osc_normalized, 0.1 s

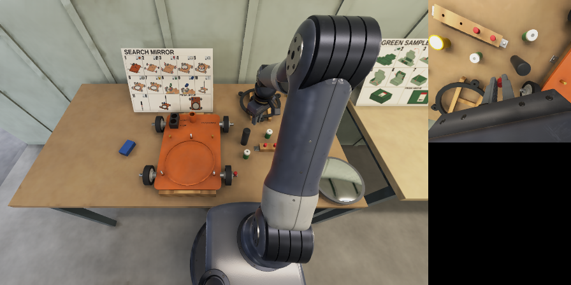R 511 -29 118, -1 0 -100, -64 77 0, 12. Base. Head 0 57. Camera 11 153 716, 54 0 -84, 0 -100 0

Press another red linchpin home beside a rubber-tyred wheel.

[0.049, 0.118, -0.001, 0.008, 0.004, 0.206, 0.99, 0.000, 0.000, 0.000, 0.000, 0.000]
